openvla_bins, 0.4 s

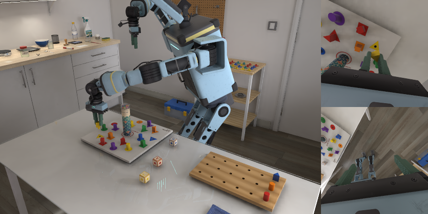R -174 -416 1761, 1 91 41, -24 -40 88, 110. L -338 86 1439, 1 90 43, -90 -18 40, 20. Base. Camera 778, -1 -91 -42

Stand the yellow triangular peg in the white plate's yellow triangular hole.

128 128 128 128 128 128 255 128 132 130 128 128 128 0 128 128 128
